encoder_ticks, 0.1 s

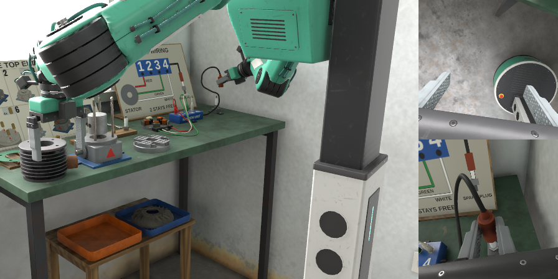R joints 31 14 53 65 36 -58 116, 684 -675 146, 88 -7 -47, -8 -100 0, 21. L joints 1 67 -20 119 61 -86 34, 408 422 149, 0 0 -100, 0 -100 0, 110. Torso joints 845. Base. Camera -439 1086 473, 53 -80 -27, -83 -56 3
2398,2210,2654,2793,2461,1386,3369,21,2056,2812,1825,3405,2742,1070,2440,110,845,0,0,2048

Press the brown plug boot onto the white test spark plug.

2400,2206,2678,2747,2560,1437,3266,0,2056,2812,1825,3405,2742,1070,2440,110,845,0,0,2048
